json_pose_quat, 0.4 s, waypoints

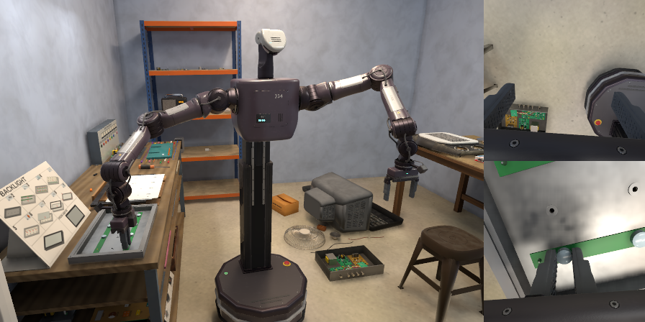R 352 -625 787, 0 0 -100, -97 26 0, 17. L 439 456 896, 0 0 -100, 0 -100 0, 110. Base. Camera 1439 -428 1418, -93 21 -30, 23 97 -1
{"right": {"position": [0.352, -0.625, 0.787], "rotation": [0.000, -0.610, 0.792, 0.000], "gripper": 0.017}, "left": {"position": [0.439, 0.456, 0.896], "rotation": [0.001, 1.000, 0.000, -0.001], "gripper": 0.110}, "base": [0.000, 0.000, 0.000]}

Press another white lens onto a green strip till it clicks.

{"right": {"position": [0.352, -0.624, 0.788], "rotation": [0.001, -0.610, 0.792, 0.000], "gripper": 0.029}, "left": {"position": [0.439, 0.455, 0.897]}}
